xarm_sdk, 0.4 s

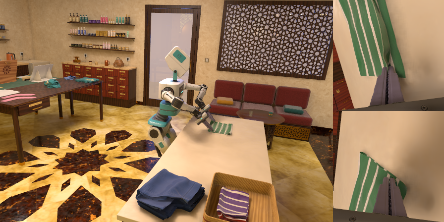R 502 -205 29, 70 15 -69, -68 -14 -72, 2. L 497 58 29, 70 -14 -70, -68 14 -72, 2. Base. Camera 628 -2376 857, -24 92 -30, 96 27 5
right.set_servo_cartesian([502.1, -204.9, 28.8, -134.0, 0.2, -78.4])
right.set_gripper_position(13)
left.set_servo_cartesian([497.0, 58.5, 29.1, -134.1, 0.0, -101.4])
left.set_gripper_position(13)
base.move(0.0, 0.0, 0.0)

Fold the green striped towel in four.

right.set_servo_cartesian([481.4, -204.2, 29.5, -135.8, 0.3, -78.1])
right.set_gripper_position(0)
left.set_servo_cartesian([487.1, 58.4, 29.3, -135.6, 0.2, -101.6])
left.set_gripper_position(22)
base.move(0.2, 0.0, 0.0)
